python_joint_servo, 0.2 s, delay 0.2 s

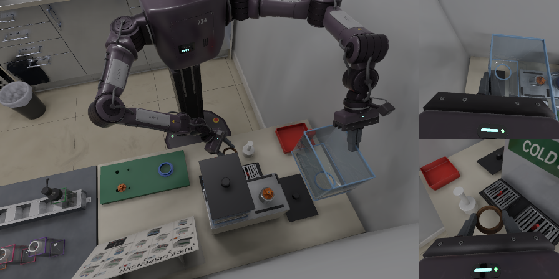R joints 82 32 -130 108 2 -31 -87, 470 14 97, 50 52 -69, 72 -69 0, 58. L joints 102 44 -86 67 -68 -7 -77, 732 293 418, 61 -9 -79, -15 -99 -1, 3. Torso joints 800. Base. Camera 856 -222 1068, -44 16 -88, 39 92 -2
right.servo_j([1.438, 0.562, -2.274, 1.891, 0.028, -0.542, -1.525])
right.gripper.move(0.058)
left.servo_j([1.786, 0.768, -1.501, 1.174, -1.182, -0.116, -1.341])
left.gripper.move(0.003)
torso.move(0.800)
base.move(0.000, 0.000, 0.000)

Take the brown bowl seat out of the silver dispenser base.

right.servo_j([1.123, 0.631, -2.163, 1.754, 0.213, -0.443, -1.869])
right.gripper.move(0.045)
left.servo_j([1.784, 0.772, -1.498, 1.174, -1.180, -0.110, -1.339])
left.gripper.move(0.000)
